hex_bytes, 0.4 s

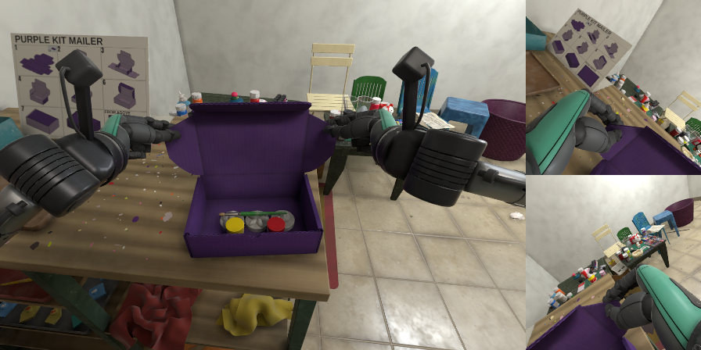R 129 219 401, -63 42 65, 72 0 69, 0, tips 15 39 123, 24 50 126, 7 54 125, -10 42 56, -22 42 51. L -163 222 386, 59 43 69, 76 -1 -65, 0, tips 14 -39 124, 24 -51 126, 6 -54 126, -10 -43 56, -22 -42 51. Base. Head -2 26. Camera 1206, 0 64 77, 100 -1 0

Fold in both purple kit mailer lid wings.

82C69783B5197FF959FFF80A7F280A7F57EA7FB7FC7FB7FF8068137F8800800800832965832ADC8066A8FFF800800800800800800800800800800800800800800800800800800800800
